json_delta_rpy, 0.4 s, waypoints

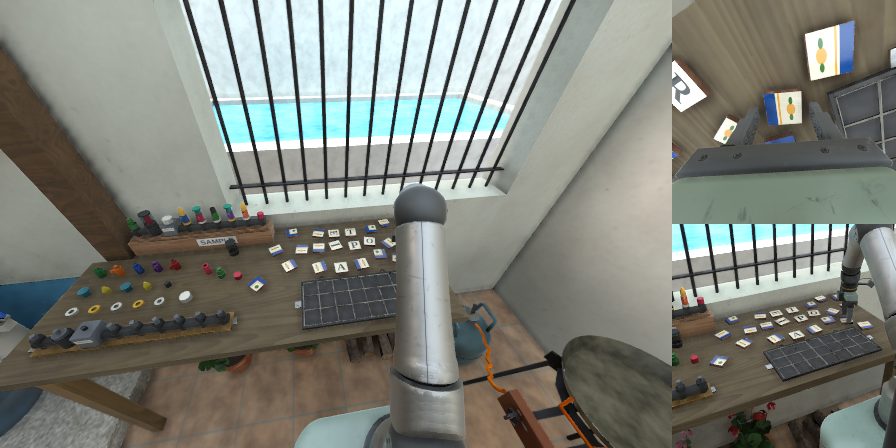R 612 -213 28, 0 0 -100, -94 33 0, 66. Camera 17 138 703, 77 -11 -63, -14 -99 0

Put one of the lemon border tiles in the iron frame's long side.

{"arm": {"position": {"x": -0.1, "y": -0.6, "z": -9.4}, "rotation": {"roll": 0.0, "pitch": 0.1, "yaw": 0.0}, "grip": 0.35}}
